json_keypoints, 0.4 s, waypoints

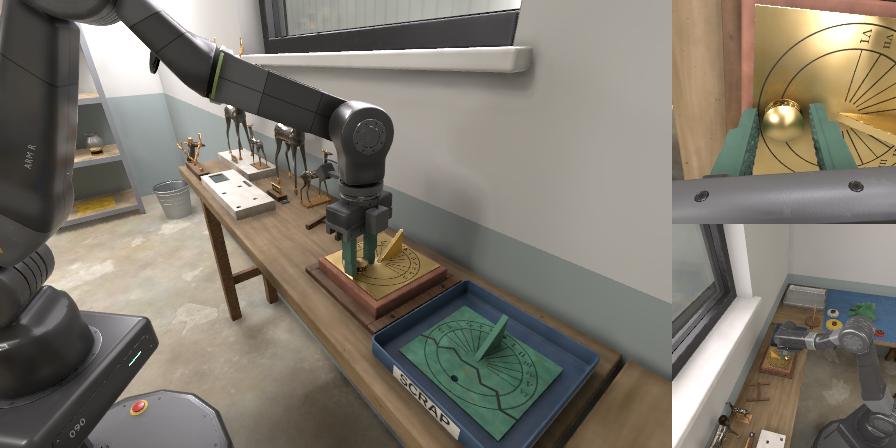R 587 168 58, 0 0 -100, 59 81 0, 38. Camera 626 -292 383, -15 87 -47, 99 15 -3
{"arm": {"points": [587.5, 168.8, 178.2, 570.1, 145.1, 58.3, 604.3, 191.9, 58.1]}}

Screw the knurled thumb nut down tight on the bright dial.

{"arm": {"points": [587.8, 169.3, 178.3, 581.6, 160.9, 58.3, 593.5, 177.0, 58.3]}}
